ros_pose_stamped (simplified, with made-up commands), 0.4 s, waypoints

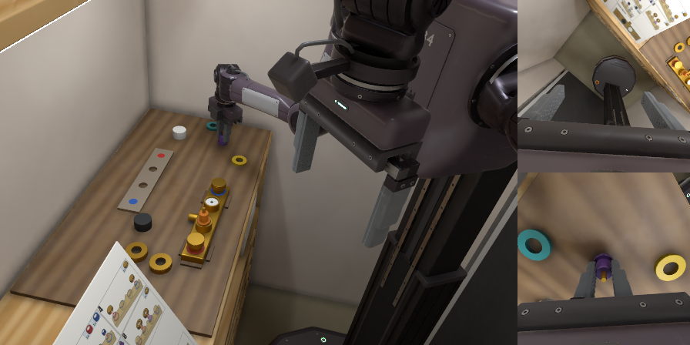R 221 -604 43, 0 0 -100, -41 91 0, 21. L 354 228 532, 0 0 -100, 19 -98 0, 110. Base. Camera 564 512 809, -31 -73 -61, -94 31 11
right_pose: {position: {x: 0.2211, y: -0.6044, z: 0.0431}, orientation: {x: 0.210, y: -0.978, z: -0.001, w: 0.000}}
right_gripper: {position: 0.0205}
left_pose: {position: {x: 0.3542, y: 0.2277, z: 0.5320}, orientation: {x: -0.995, y: -0.098, z: 0.000, w: 0.002}}
left_gripper: {position: 0.1100}
base: {forward: 0.0000, left: 0.0000, turn_left: 0.000}

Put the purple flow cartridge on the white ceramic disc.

right_pose: {position: {x: 0.2697, y: -0.4698, z: 0.0917}, orientation: {x: 0.377, y: -0.926, z: 0.002, w: 0.000}}
right_gripper: {position: 0.0150}
left_pose: {position: {x: 0.3539, y: 0.2295, z: 0.5318}, orientation: {x: -0.995, y: -0.098, z: 0.000, w: 0.001}}
